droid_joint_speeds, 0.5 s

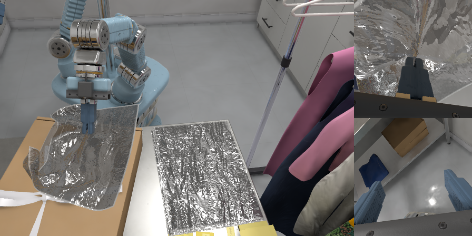R joints 60 -46 21 115 47 77 131, 342 -242 924, 68 33 -65, 18 -94 -28, 94. L joints -7 22 -16 41 -24 76 13, 609 438 969, 56 28 -78, -46 89 -1, 2. Torso joints 250. Camera 979 834 1545, -64 -28 -72, -46 89 6

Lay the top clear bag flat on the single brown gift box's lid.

[0.00, 0.00, 0.00, 0.00, 0.00, 0.00, 0.00, 0.00, -0.02, 0.21, 0.04, -0.11, 0.05, 0.09, 0.05, 1.00, 0.000]
